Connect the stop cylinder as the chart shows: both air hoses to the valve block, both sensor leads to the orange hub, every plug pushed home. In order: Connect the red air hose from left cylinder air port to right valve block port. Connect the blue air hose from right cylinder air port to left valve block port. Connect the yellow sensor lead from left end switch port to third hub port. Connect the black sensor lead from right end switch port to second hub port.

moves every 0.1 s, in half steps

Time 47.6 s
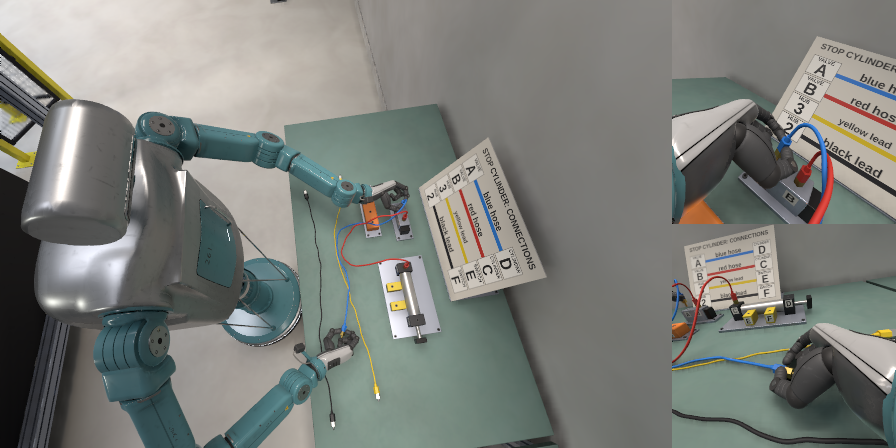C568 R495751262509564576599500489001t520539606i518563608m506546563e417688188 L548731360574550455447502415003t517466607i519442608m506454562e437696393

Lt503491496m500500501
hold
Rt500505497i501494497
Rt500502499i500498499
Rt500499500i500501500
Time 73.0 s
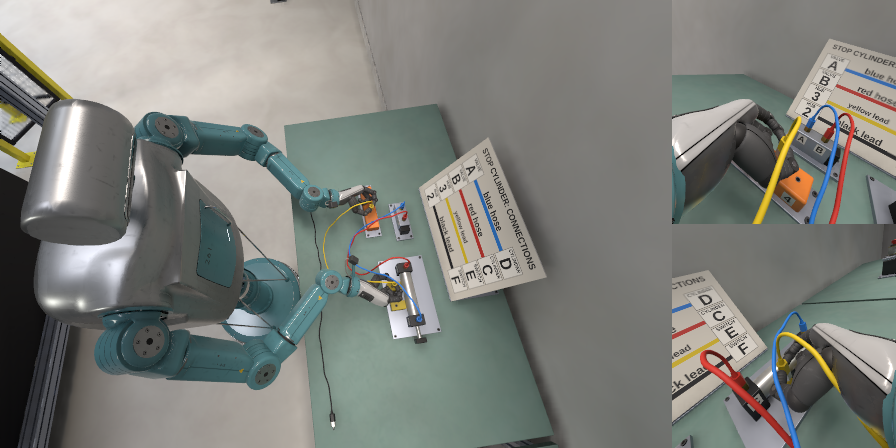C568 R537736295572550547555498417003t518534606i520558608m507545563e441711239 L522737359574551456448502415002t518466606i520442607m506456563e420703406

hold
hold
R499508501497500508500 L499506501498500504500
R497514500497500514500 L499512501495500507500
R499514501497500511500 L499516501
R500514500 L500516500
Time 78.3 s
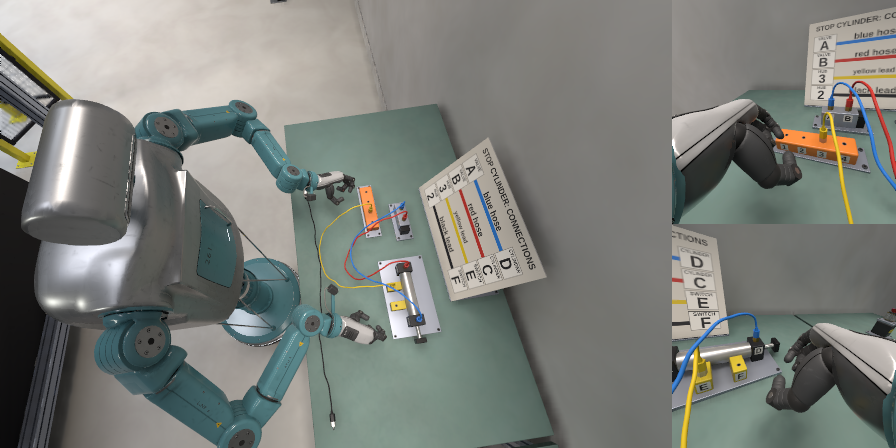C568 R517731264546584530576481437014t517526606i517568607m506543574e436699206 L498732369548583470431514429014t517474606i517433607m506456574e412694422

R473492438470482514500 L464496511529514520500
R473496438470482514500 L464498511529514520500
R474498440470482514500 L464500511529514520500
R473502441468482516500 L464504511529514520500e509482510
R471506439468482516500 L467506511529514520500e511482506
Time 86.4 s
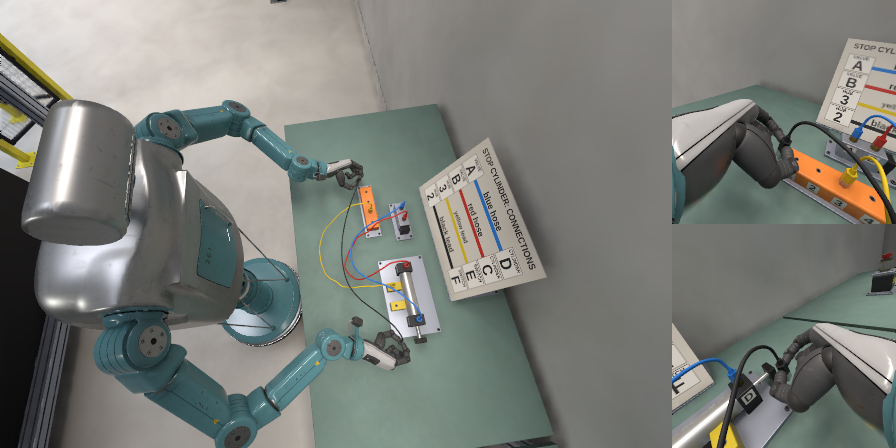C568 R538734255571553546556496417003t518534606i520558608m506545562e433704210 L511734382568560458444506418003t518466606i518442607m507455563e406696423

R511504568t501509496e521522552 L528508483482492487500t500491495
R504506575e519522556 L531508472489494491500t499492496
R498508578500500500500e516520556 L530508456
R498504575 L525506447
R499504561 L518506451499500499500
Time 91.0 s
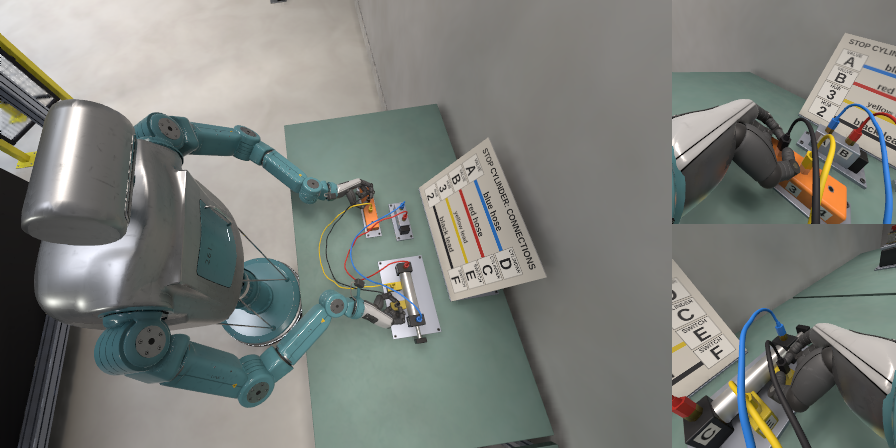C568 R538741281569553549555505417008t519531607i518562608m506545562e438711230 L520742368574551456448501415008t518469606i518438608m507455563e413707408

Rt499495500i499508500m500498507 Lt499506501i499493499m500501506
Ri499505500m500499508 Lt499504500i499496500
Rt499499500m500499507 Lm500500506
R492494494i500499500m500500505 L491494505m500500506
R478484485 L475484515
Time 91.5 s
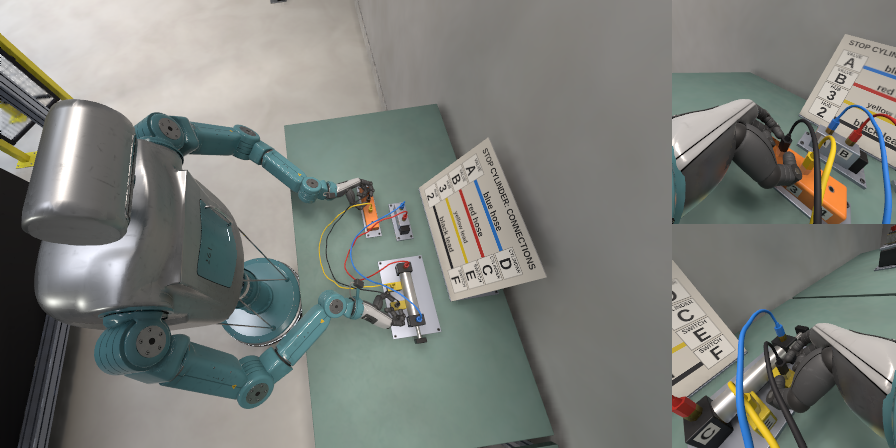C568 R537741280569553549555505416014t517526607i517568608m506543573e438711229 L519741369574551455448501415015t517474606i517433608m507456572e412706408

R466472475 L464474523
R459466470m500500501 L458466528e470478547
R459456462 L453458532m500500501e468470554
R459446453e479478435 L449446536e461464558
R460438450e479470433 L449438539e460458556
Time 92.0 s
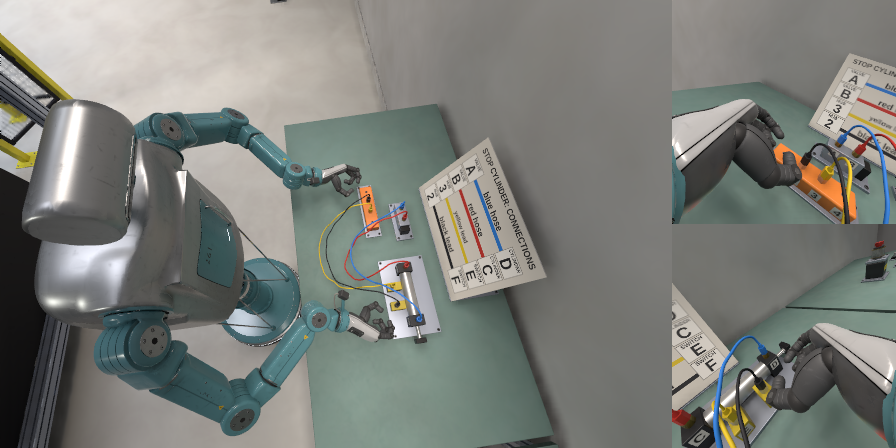C568 R527729270570553548555505416014t517526607i517567608m506543574e431708216 L506730377574551456448501415015t517474606i517433608m507456574e403700421

R462438450e480468437 L450438538e461452555
R469448458 L458446534e467456547
R477460467 L468462524e475464534
R485476481 L481476515
R495488491
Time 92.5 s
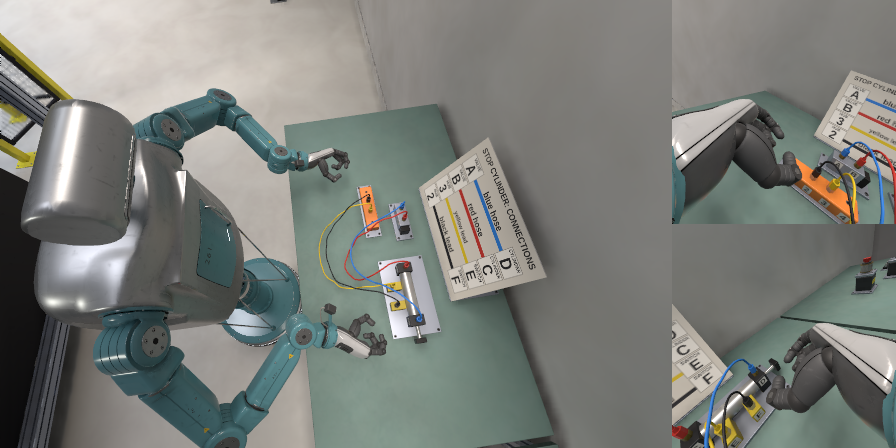C568 R520718261569553549555505416014t517526607i517567608m506543574e427702203 L498719384574551456448501415015t517474606i517433608m507456574e395690431

hold
hold
hold
hold
hold
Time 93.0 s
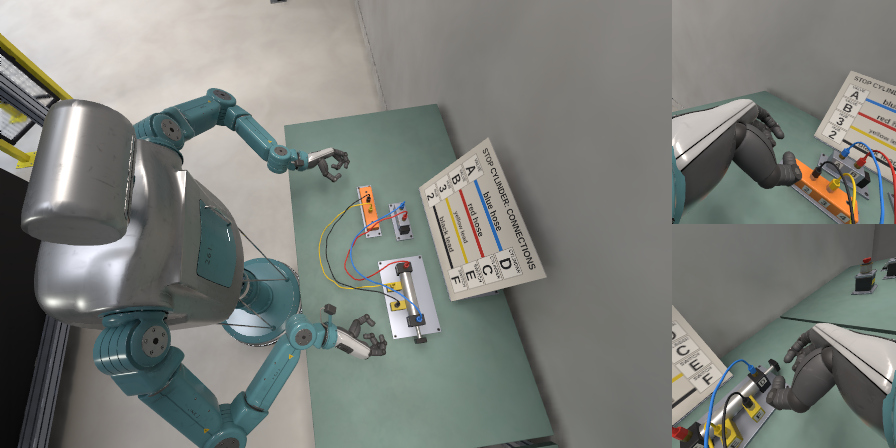C568 R520718261569553548555505416014t517526607i517567608m506543574e427701203 L498719384574551456448501415015t517474606i517433608m507456574e395690431

hold
hold
hold
hold
hold
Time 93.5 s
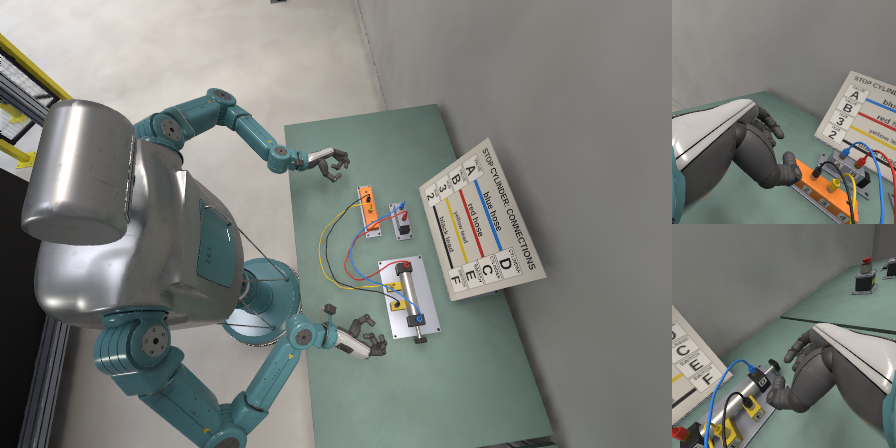C568 R520718261569553548555505416014t517526607i517567608m506543574e427701203 L498719384574551456448501415015t517474606i517433608m507456574e395690431

done
